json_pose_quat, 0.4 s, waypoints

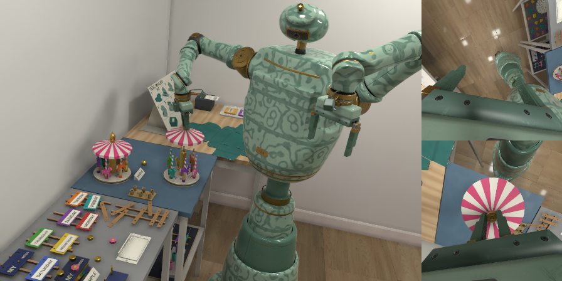R 226 -368 259, -16 7 -98, 36 93 0, 22. L 300 350 502, 0 0 -100, 0 -100 0, 110. Base. Camera 1250 880 948, -62 -66 -42, -76 65 11
{"right": {"position": [0.226, -0.368, 0.259], "rotation": [0.087, -0.180, -0.980, -0.018], "gripper": 0.022}, "left": {"position": [0.300, 0.350, 0.502], "rotation": [0.001, -1.000, 0.000, 0.000], "gripper": 0.110}, "base": [0.000, 0.000, 0.000]}

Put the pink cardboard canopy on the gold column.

{"right": {"position": [0.226, -0.369, 0.245], "gripper": 0.016}, "left": {"position": [0.299, 0.350, 0.502], "rotation": [0.000, -1.000, -0.001, -0.002]}, "base": [-0.001, 0.000, 0.000]}
